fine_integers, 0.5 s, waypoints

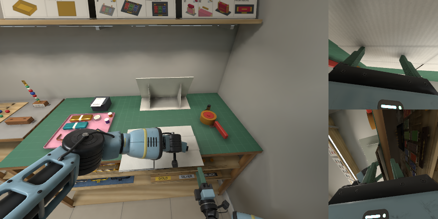R 405 -196 -3, 100 0 0, 0 0 -100, 40. L 543 -98 29, 51 -18 -84, 34 94 0, 99. Base. Camera 135 -5 625, 78 -4 -62, -6 -100 0
40510,-19650,-306,-12099,12135,-12100,3987,54253,-9785,2878,4450,25375,-1298,9901,0,0,0

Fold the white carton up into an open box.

41999,-19626,-2701,-12131,12075,-12027,3987,54019,-9751,2381,4333,25536,-1458,9885,13,6,-2
